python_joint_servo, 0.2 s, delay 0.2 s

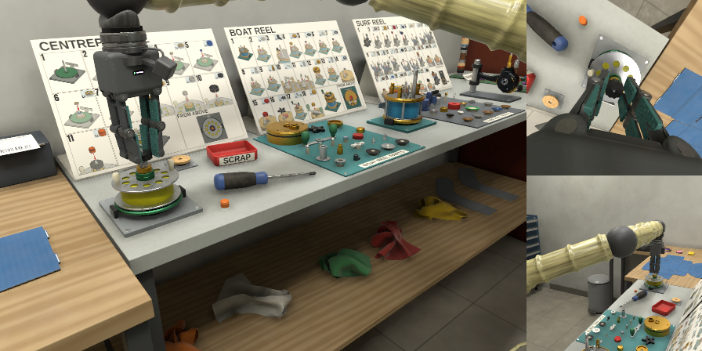R joints 111 21 70 72 113 85 -95, 897 -58 114, 0 0 -100, 64 77 0, 27. Torso joints 413. Base. Camera 641 521 313, 10 -91 -39, -100 -9 -3
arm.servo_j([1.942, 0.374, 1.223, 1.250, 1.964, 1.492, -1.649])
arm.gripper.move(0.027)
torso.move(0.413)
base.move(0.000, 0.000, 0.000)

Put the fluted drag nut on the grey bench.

arm.servo_j([1.899, 0.387, 1.307, 1.245, 1.905, 1.544, -2.490])
arm.gripper.move(0.000)
